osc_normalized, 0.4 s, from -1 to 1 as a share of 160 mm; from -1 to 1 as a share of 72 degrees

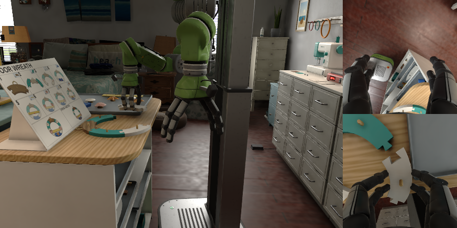R 352 66 58, -1 -1 -100, -31 -95 1, 46, tips 18 -30 146, 18 32 146, -18 31 146, -18 -30 146. L 171 619 120, 0 0 -100, 95 33 0, 126, tips 18 74 147, 18 -74 147, -18 -74 147, -18 74 147. Base. Camera 297 1309 359, -10 -96 -26, -100 10 1

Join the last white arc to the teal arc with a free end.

[0.001, 0.006, -0.077, 0.000, 0.001, 0.029, 0.51, 0.000, 0.000, 0.000, 0.000, 0.000, 0.000, 0.000, 0.000, 0.000, 0.000, 0.000, 0.000, 0.000, 0.000, 0.000, 0.000, 0.000, 0.000, -1.00, 0.000, 0.000, 0.000, 0.000, 0.000, 0.000, 0.000, 0.000, 0.000, 0.000, 0.000, 0.000, 0.000, 0.000, 0.000]
